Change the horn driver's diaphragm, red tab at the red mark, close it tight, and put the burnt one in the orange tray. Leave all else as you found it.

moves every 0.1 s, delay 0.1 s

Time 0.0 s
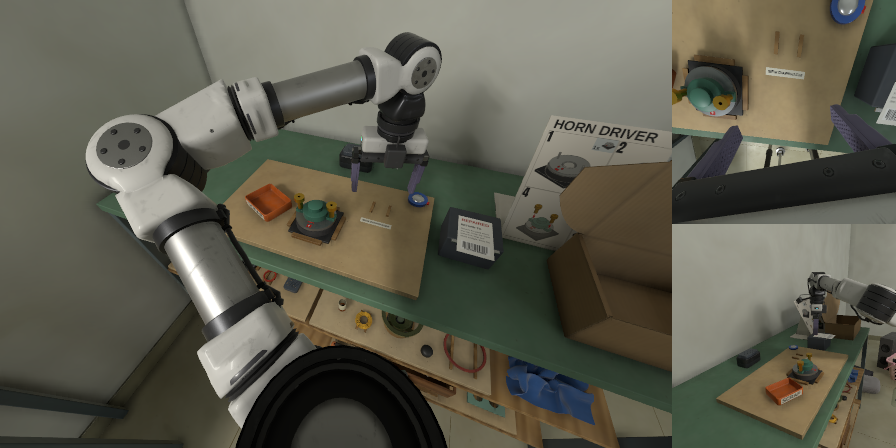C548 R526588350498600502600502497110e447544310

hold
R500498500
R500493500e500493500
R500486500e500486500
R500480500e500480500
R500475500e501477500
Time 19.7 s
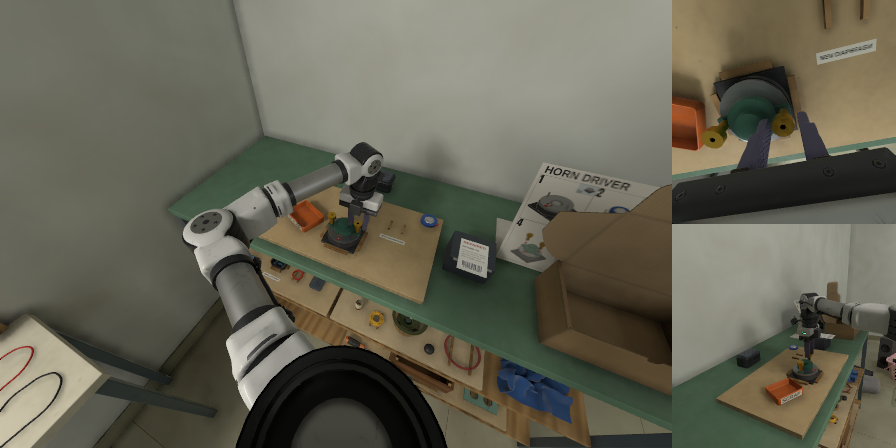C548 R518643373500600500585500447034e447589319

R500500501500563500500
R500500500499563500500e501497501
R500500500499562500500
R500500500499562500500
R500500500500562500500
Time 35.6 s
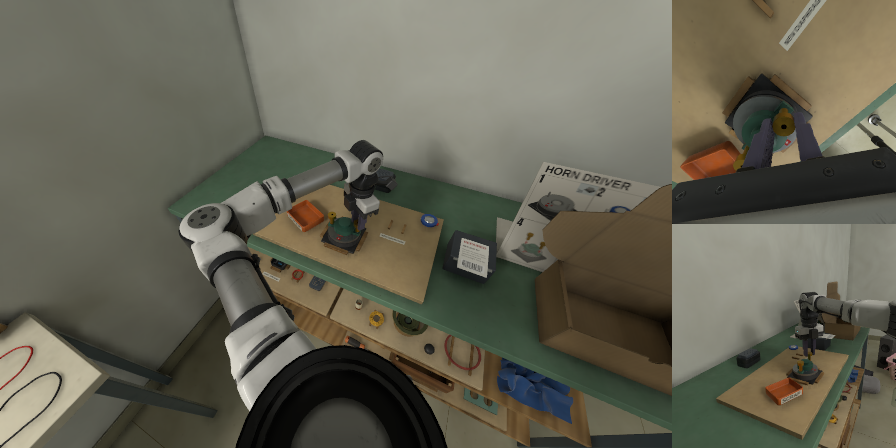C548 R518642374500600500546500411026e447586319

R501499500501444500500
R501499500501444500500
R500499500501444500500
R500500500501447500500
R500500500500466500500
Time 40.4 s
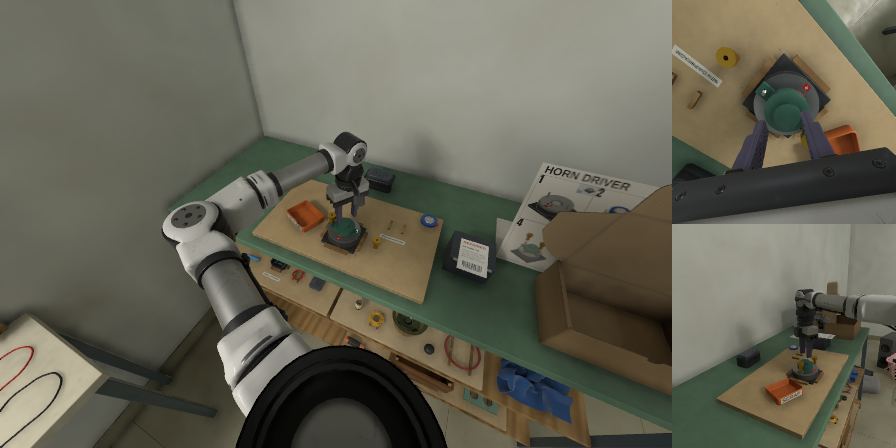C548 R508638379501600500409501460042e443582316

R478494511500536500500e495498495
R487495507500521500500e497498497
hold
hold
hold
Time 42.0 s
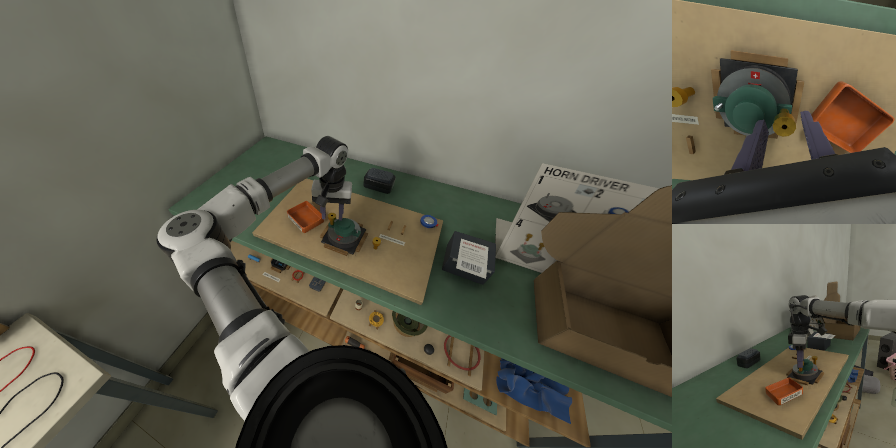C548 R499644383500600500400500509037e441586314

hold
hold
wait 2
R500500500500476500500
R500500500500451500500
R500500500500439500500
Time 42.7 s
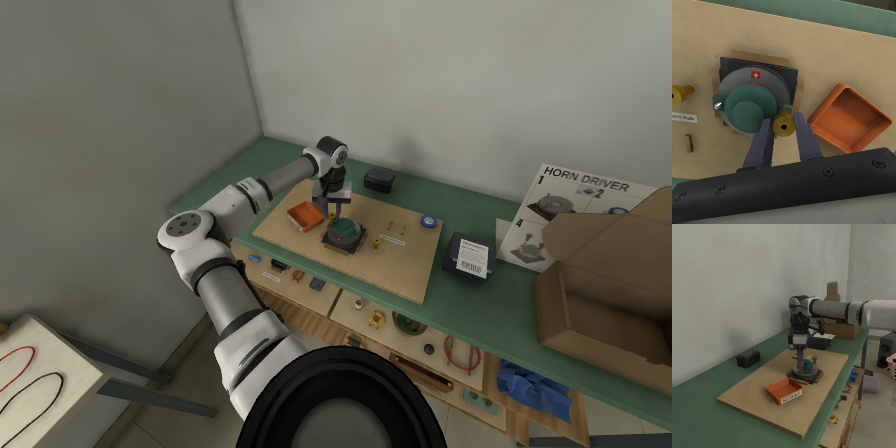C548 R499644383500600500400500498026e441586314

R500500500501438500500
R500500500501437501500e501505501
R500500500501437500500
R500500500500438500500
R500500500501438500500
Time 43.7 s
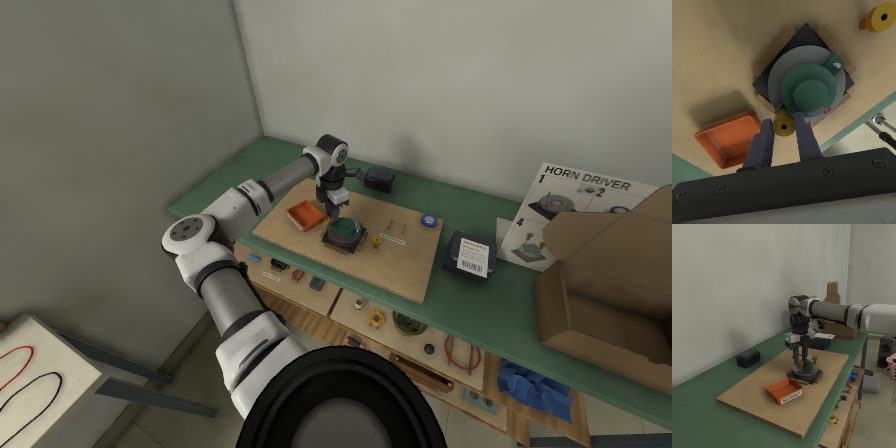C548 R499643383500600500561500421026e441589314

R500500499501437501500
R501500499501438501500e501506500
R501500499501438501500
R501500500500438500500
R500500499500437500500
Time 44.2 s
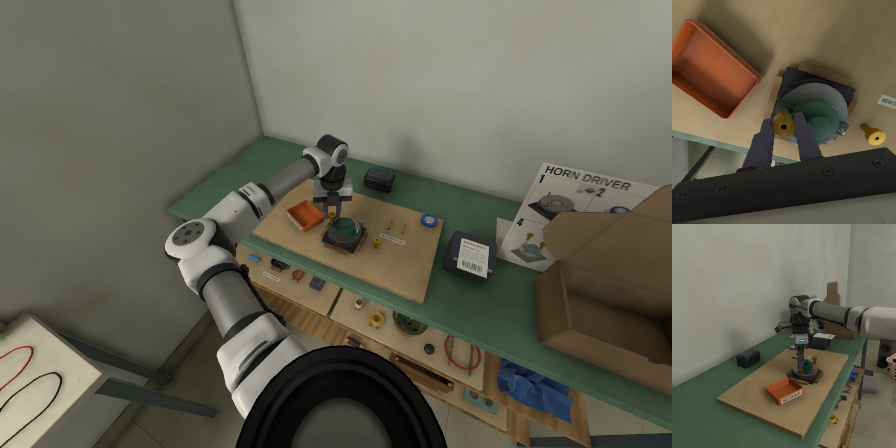C548 R499643383500600500598500519026e441591314

R500500499500437500500e502509500
R501500499501438500500
R501500499501438500500
R501500499501437500500
R500500499500437500500
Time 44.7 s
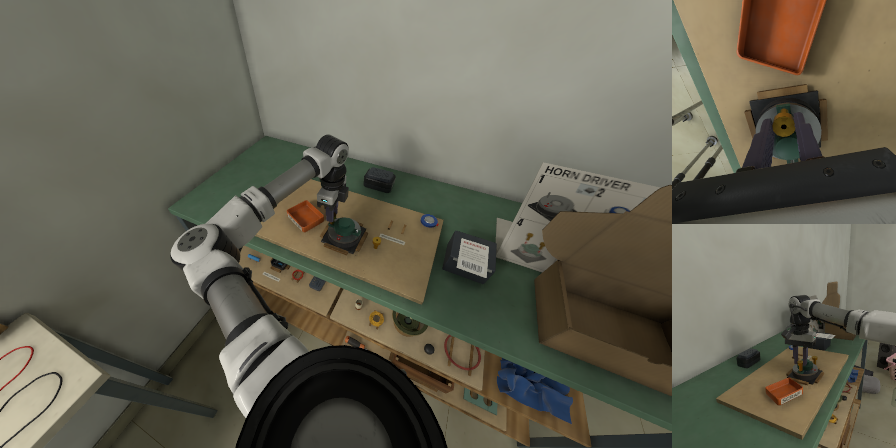C548 R499643383500600500527500596026e442595314

R500501499500442500510
R500501499500462500508
hold
hold
hold
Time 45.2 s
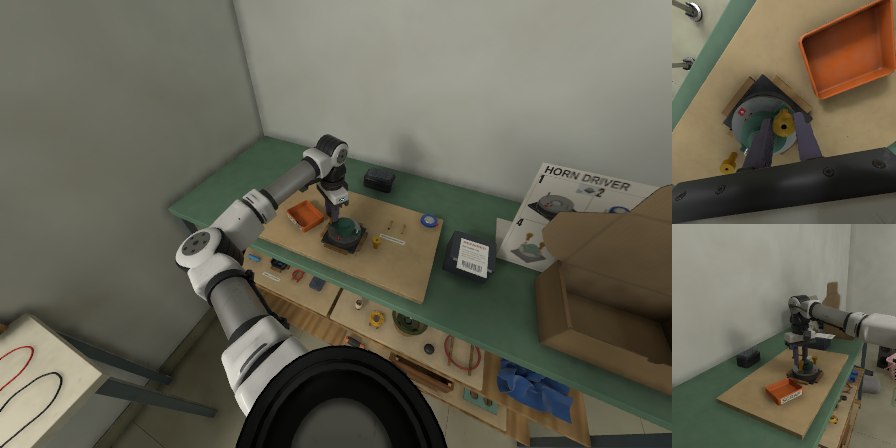C548 R498643383500600500451500587026e443597314

R500500500
R500500500500504500500e501503500
R500500500500524500500
R500500500500547500500
R500499501500560500500
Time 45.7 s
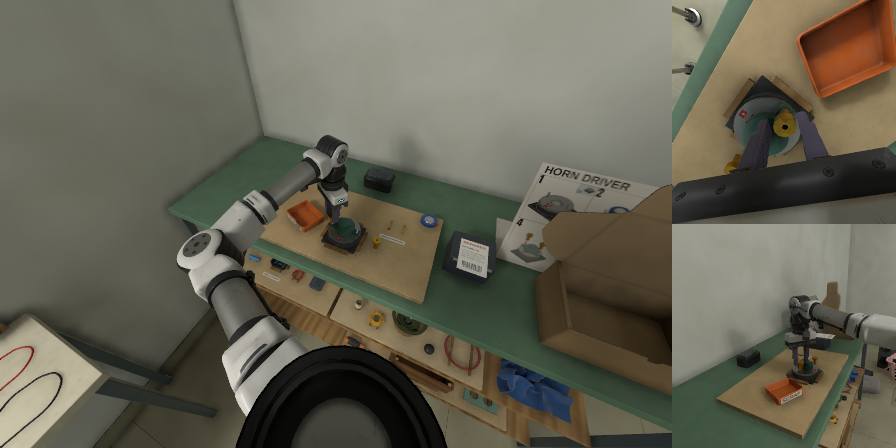C548 R499643383500600500462500593034e443598314

R500499500499562500500
R500500500499562500500
R500500500499562499500e498496499
R500500500499563499500
R500500500500563500500
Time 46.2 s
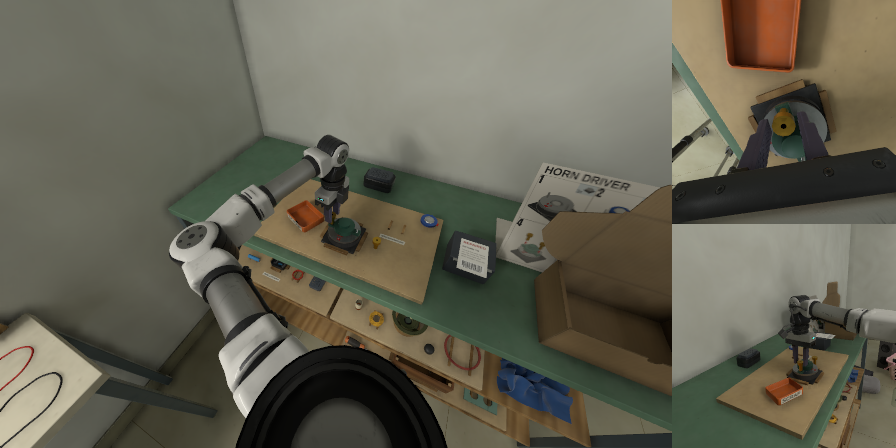C548 R499643383500600500564500577034e442593314

R500500500500562500500
R500500500499562500500
R499500500499562500500
R500500501500563499500e499496500
R500499500500562499500
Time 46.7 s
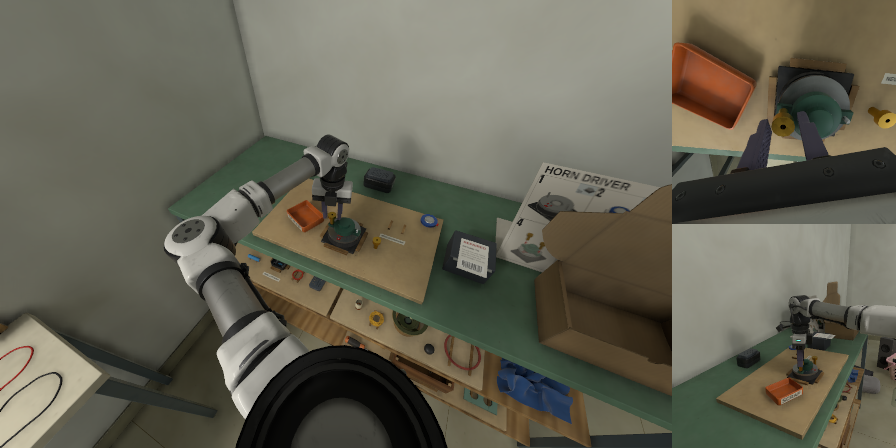C548 R499643383499600500597501477034e441589314

R500500500499562500500
R500500500499562500500e500498500
R500500500499563500500
R500500500500563500500
R500500500500562500500
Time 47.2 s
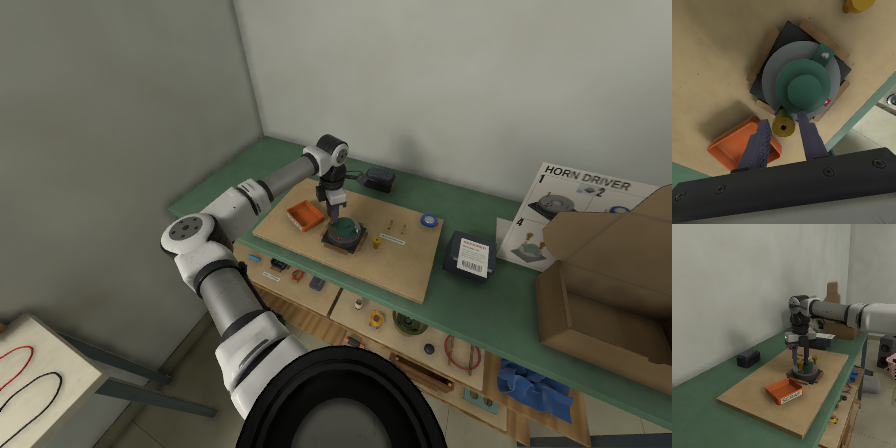C548 R499643383500600500522500403034e441587314

R500500500499562500500
R500500500499562500500
R500500500499562500500e500499500
R500500500499562500500
R500500500499563500500
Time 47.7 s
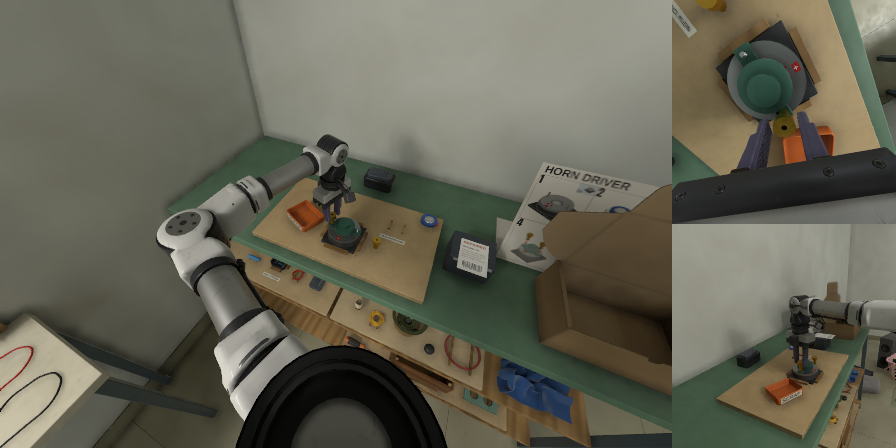C548 R499643383500600500430500428034e441585314

R500500500500563500500
R500499500500562500500
R500499500499558500487e501500501
R500500500499538500500
hold
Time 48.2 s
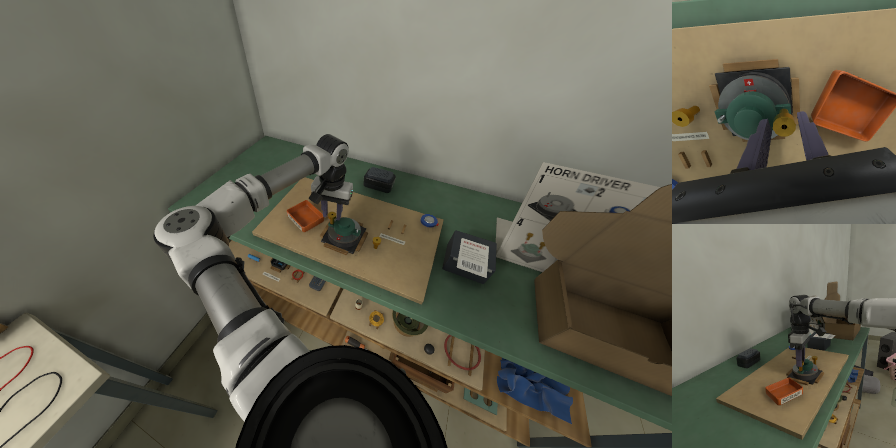C548 R499643383500600500408500539034e441584314

hold
R500500500500500500500
hold
hold
hold
R500500500501476500500
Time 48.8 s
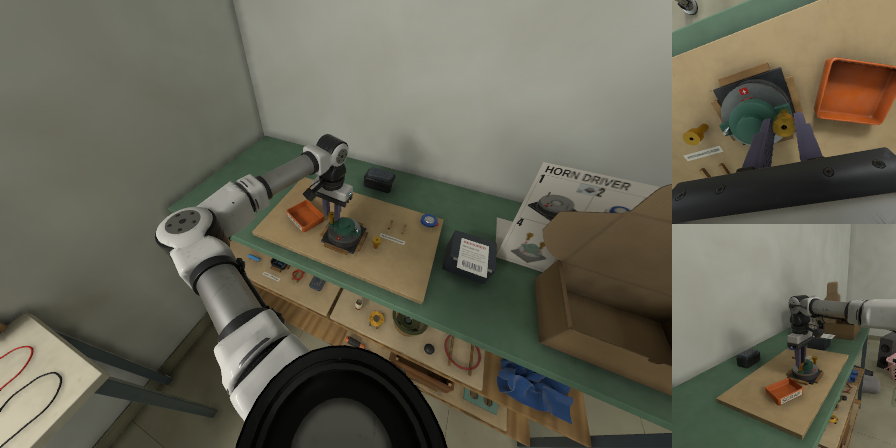C548 R499643383500600500414500551026e441584314

R500500500501451500500
R500500500501438500500
R500500500500438500500
R500500500500438500500e501503501
R500500500501438500500
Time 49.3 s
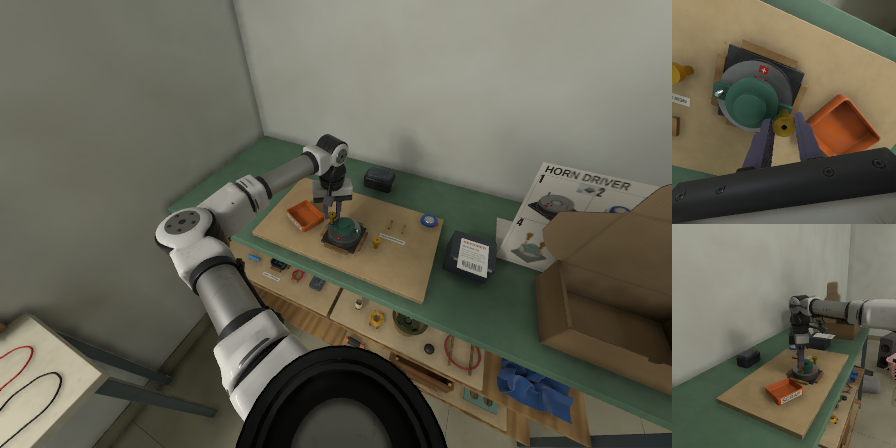C548 R499643383500600500403500477026e441584314

R500500500501437500500
R500500500501437500500e500505499
R500500500501438500500
R500500500501438500500
R500500500501437500500
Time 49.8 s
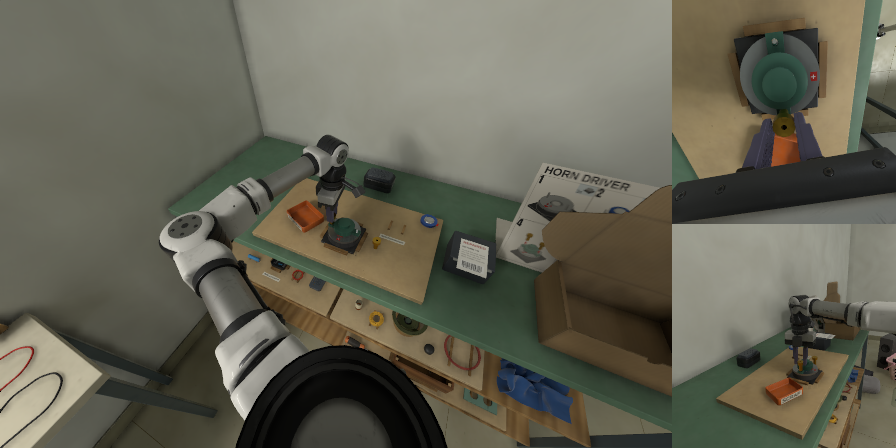C548 R499644383500600500477500403026e441587314

R500500500501437500500
R500500500501438500500e500508499
R500500500501438500500
R500500499501438501500
R500500499501437501500
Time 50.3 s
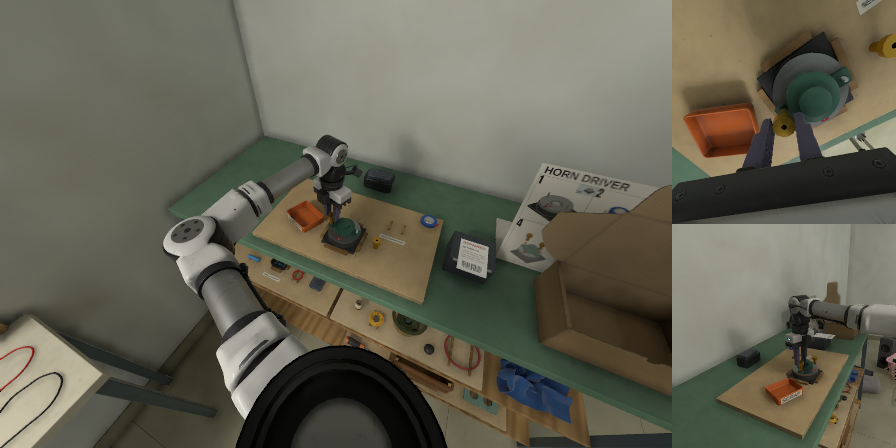C548 R499643383500600500577500436026e441590314

R500500499501437501500
R500500499500438500500
R500500499500438500500
R501500499500438500500e502508501
R501500499501437500500
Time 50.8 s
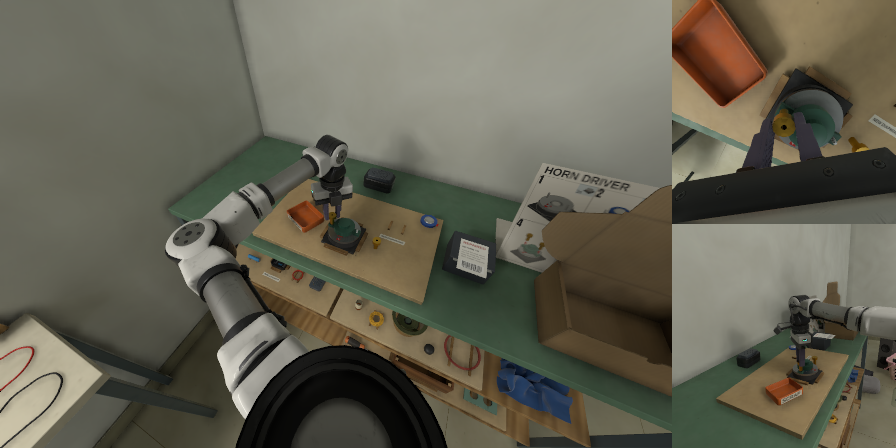C548 R498643383500600500591500540026e441591314

R501500499501437500500
R501500499500438500500
R501500499500438500500e503511500
R501500499500438500500
R501500499500442500510
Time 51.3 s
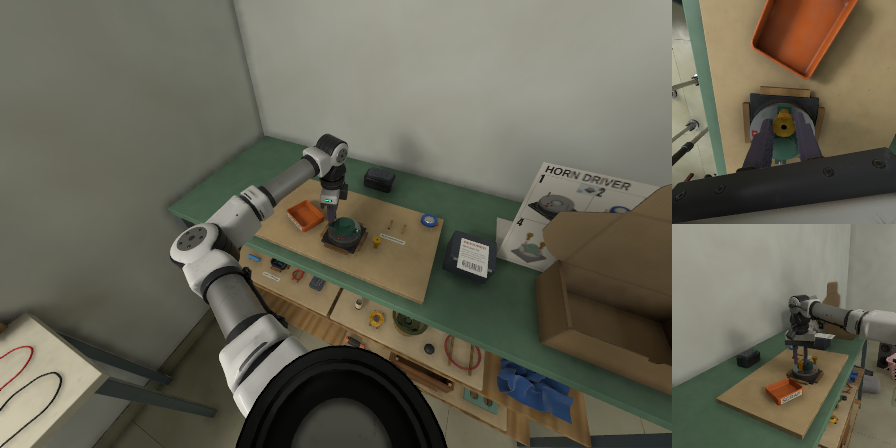C548 R498643383500600500505500600026e442595314

R501500499500462500508
hold
R501500499500497500500
R500500500500504500500
R500500501500525500500
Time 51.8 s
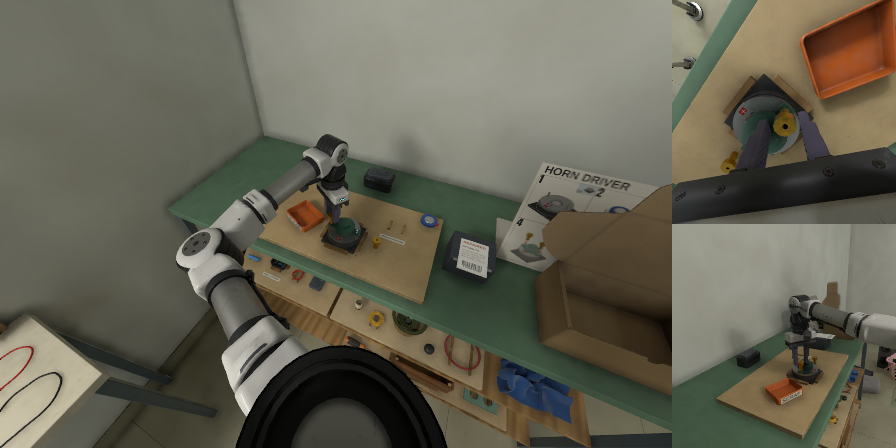C548 R499643383500600500451500587036e443597314

R500500501500547500500
R500500500500560500500
R499500500500562500500
R499500500499562500500
R500500500499562500500e499495500
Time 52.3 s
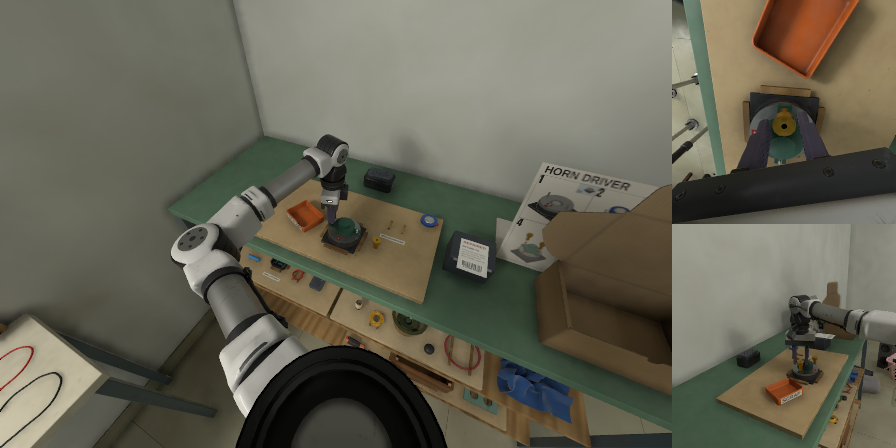C548 R499643383500600500525500597034e442594314

R500500500499563500500
R500500500500563499500
R500500500500562499500
R500500500499562500500
R500500500499562500500e500495501
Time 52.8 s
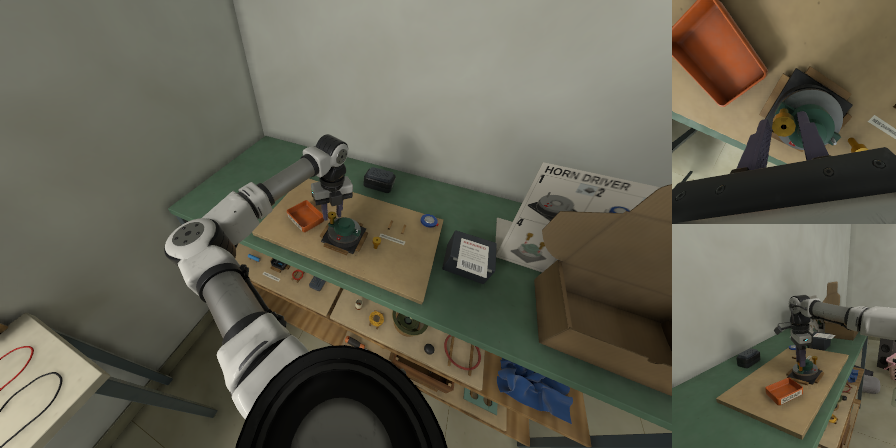C548 R499643383500600500598500521034e441590314

R500499500499563500500
R500500500500563500500
R500499500500562500500
R500500500499562500500e500498500
R500500501499562500500
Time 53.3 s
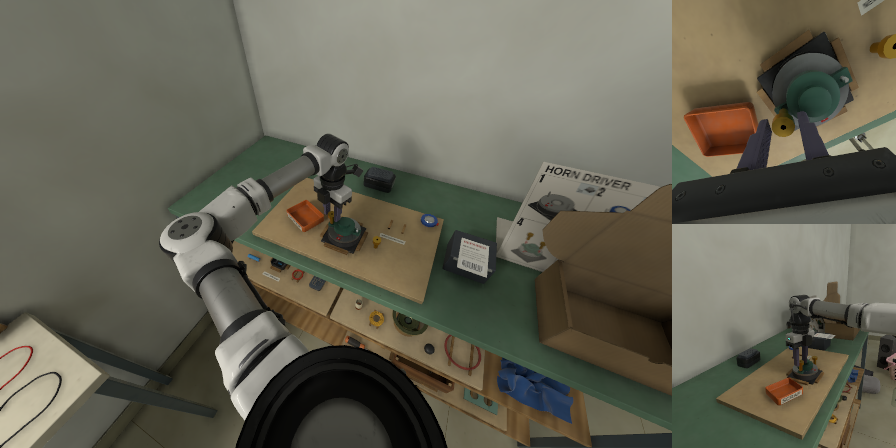C548 R499642383500600500570501429034e441587314

R500500501499562500500
R500500500499562500500
R500500500499563500500
R500500500499563500500e500500500
R500500500499562500500
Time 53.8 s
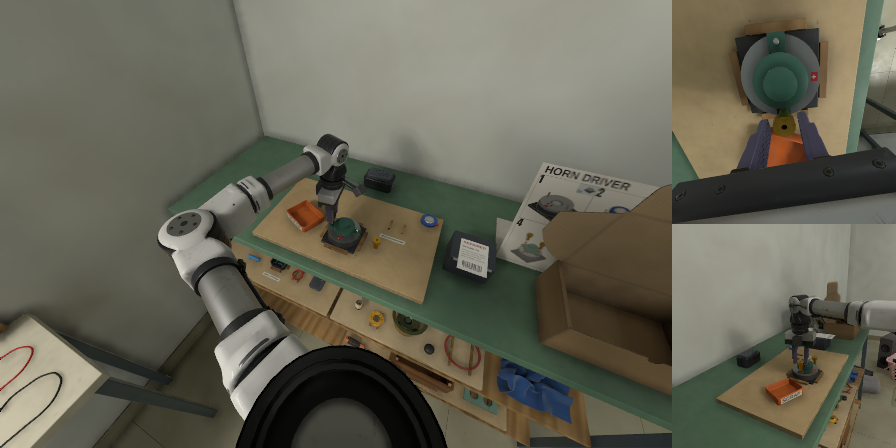C548 R499643383499600500458500409034e441585314

R500500500499562500500
R500500500499562500500
R500500500499562500500
R500500500499562500500
R500500500499559500487e500500500
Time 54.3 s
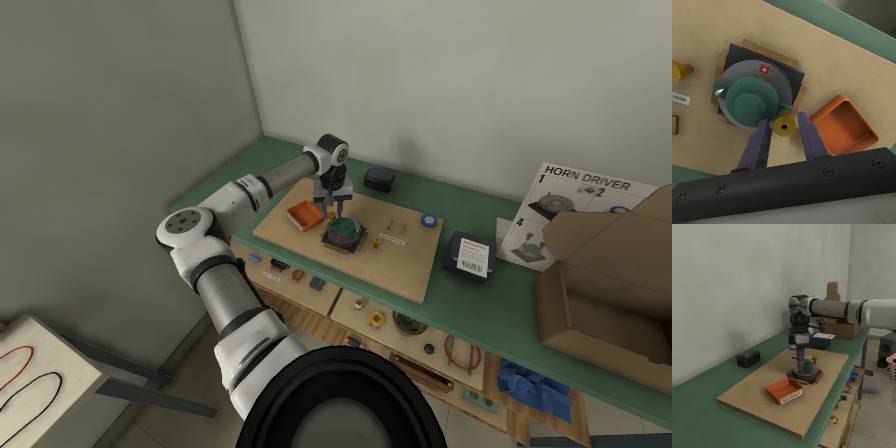C548 R499643383499600500400499497034e441584314

R500500500500538500500
R500500500500515499500
hold
R500500500500500500500
hold
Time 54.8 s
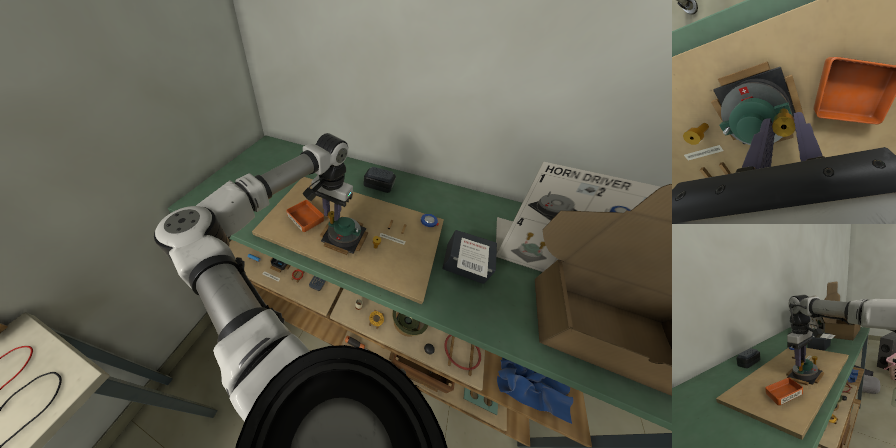C548 R499642383500600500414500551026e441584314

hold
hold
R500500500500475500500
R500500500500451500500
R500500500501439500500
R500500500501438500500
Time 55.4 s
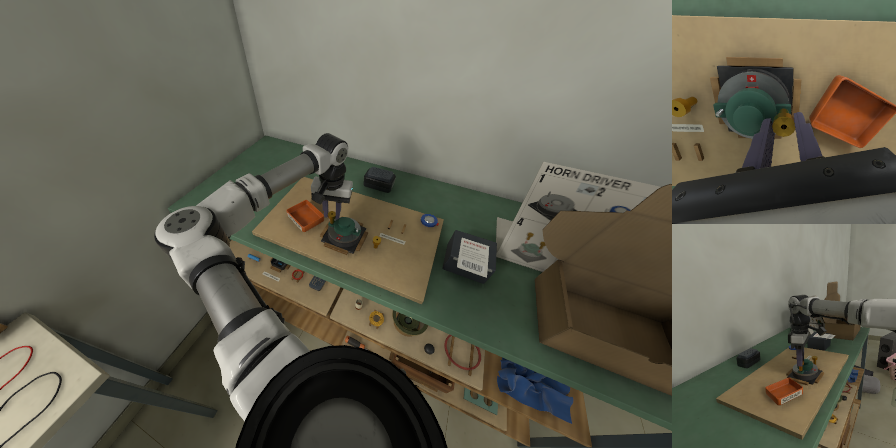C548 R499642383500600500400500510026e441584314

R500500500501437500500e501505501
R500500500500438500500
R500500500500438500500
R500500500501438500500
R500500500501437500500e500506499
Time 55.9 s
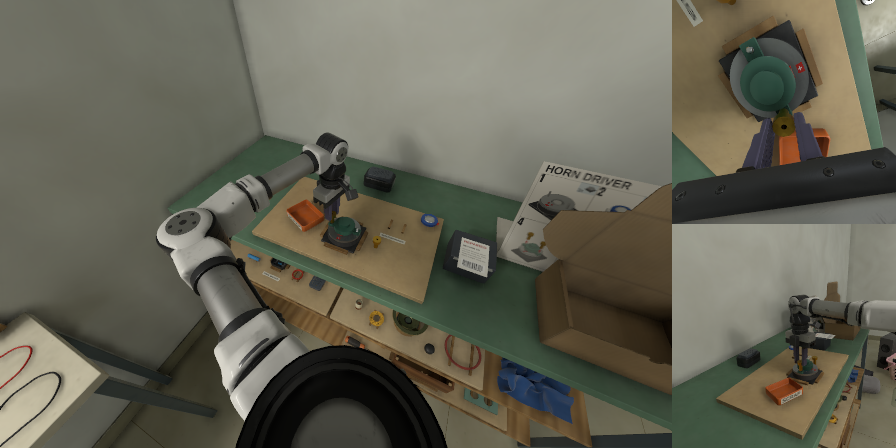C548 R499642383500600500447500415026e441585314

R500500500501437500500
R500500500501437500500
R500500500501438500500
R500500500501438500500
R500500500501438501500
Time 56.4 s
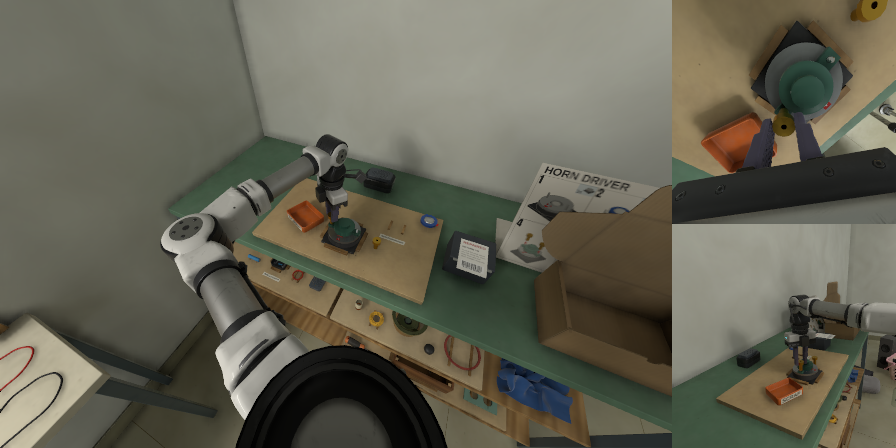C548 R499643383500600499552499415026e441588314

R500500500501437501500
R500500500501437501500e501507500
R500500500501438501500
R500500500501438501500
R500500500501438501500
